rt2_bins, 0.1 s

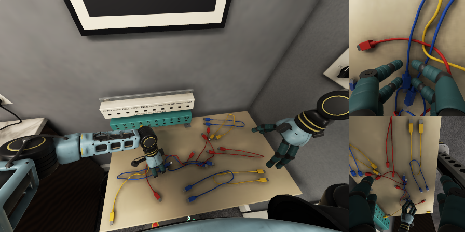R 282 -372 1021, 5 25 -97, -98 19 0, 112, tips 18 -66 131, 19 66 131, -19 66 131, -19 -66 131. L 333 32 801, -29 -7 -95, 91 30 -30, 14, tips 19 15 131, 19 -15 131, -19 -16 131, -19 16 131. Base. Camera 128 -14 1448, 63 -11 -77, -17 -99 0

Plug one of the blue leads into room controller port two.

0 128 128 128 128 128 128 0 128 128 128 128 128 128 128 128 128 128 128 128 126 127 127 131 118 128 222 128 128 128 128 128 128 128 128 128 128 128 128 128 128 128
